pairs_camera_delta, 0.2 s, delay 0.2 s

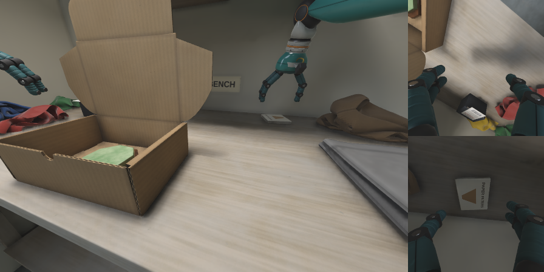R 282 -144 515, 1 78 63, -100 -5 7, 110, tips 0 -65 146, 12 63 147, -12 63 147. L -434 -89 302, 21 76 62, -95 31 -6, 110, tips 0 65 146, 12 -63 146, -12 -62 147. Base. Camera 963, 0 -92 -39

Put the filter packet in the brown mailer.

R: position x=+4 y=+25 z=+15 rotation rx=+0.0 ry=+0.3 rz=-0.1 grip=-10 thumb thumb_x=+0 thumb_y=+7 thumb_z=+0 index index_x=+0 index_y=-4 index_z=+0 middle middle_x=+0 middle_y=-4 middle_z=+0 | L: position x=+0 y=+0 z=+0 thumb thumb_x=+0 thumb_y=+0 thumb_z=+0 index index_x=+0 index_y=+0 index_z=+0 middle middle_x=+0 middle_y=+0 middle_z=+0 | base forward=+0 left=+0 turn_left=+0.0
